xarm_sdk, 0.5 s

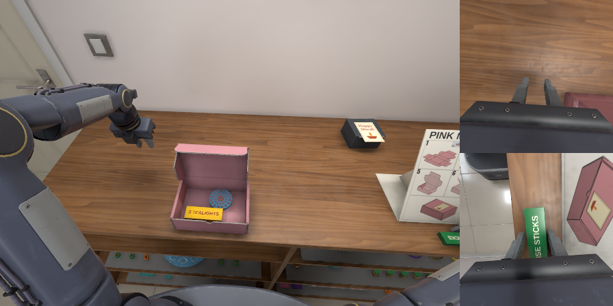R 356 -672 17, 0 24 -97, 100 3 0, 44. L 546 318 158, 26 0 -97, 0 -100 0, 30. Base. Camera 52 4 684, 67 5 -74, 7 -100 0
right.set_servo_cartesian([355.5, -672.4, 17.0, 179.8, -14.0, 92.0])
right.set_gripper_position(340)
left.set_servo_cartesian([546.3, 318.1, 158.1, 179.8, -15.0, 0.0])
left.set_gripper_position(231)
base.move(0.0, 0.0, 0.0)

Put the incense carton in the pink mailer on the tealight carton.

right.set_servo_cartesian([356.2, -671.4, 18.0, 179.8, -13.9, 92.0])
right.set_gripper_position(31)
left.set_servo_cartesian([546.4, 318.1, 158.1, 179.8, -15.1, 0.0])
